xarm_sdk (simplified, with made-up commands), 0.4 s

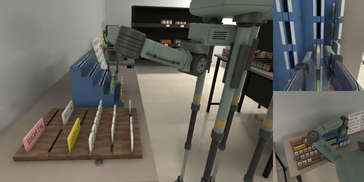R 611 -181 90, 0 0 -100, -100 0 0, 24. Base. Camera 540 790 400, -6 -92 -38, -100 6 3
arm.set_servo_cartesian([611.3, -180.6, 90.0, 179.9, 0.1, -89.9])
arm.set_gripper_position(170)
base.move(0.0, 0.0, 0.0)

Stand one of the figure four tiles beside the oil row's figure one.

arm.set_servo_cartesian([608.5, -143.6, 148.6, 180.0, 0.1, -89.8])
